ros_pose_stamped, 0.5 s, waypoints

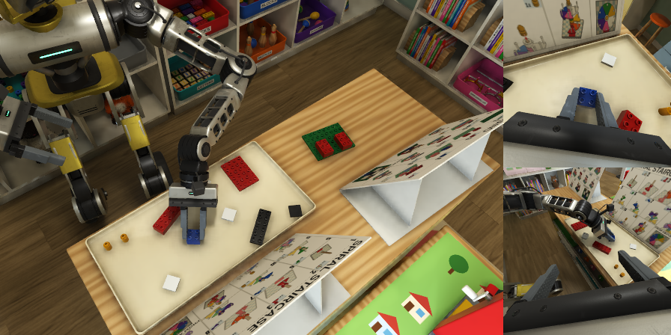R 362 -43 238, 31 76 -57, 95 -25 19, 110. L 585 148 30, 65 -33 -69, -45 -89 0, 30. Camera 973 78 902, -48 27 -83, 44 90 4
right_pose: {position: {x: 0.3623, y: -0.0428, z: 0.2384}, orientation: {x: -0.675, y: -0.576, z: -0.410, w: 0.211}}
right_gripper: {position: 0.1100}
left_pose: {position: {x: 0.5850, y: 0.1477, z: 0.0301}, orientation: {x: 0.894, y: -0.211, z: 0.385, w: 0.091}}
left_gripper: {position: 0.0302}

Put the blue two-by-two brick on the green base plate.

right_pose: {position: {x: 0.3623, y: -0.0429, z: 0.2385}, orientation: {x: -0.675, y: -0.576, z: -0.410, w: 0.211}}
left_pose: {position: {x: 0.5807, y: 0.1649, z: 0.0651}, orientation: {x: 0.903, y: -0.166, z: 0.389, w: 0.071}}
left_gripper: {position: 0.0003}
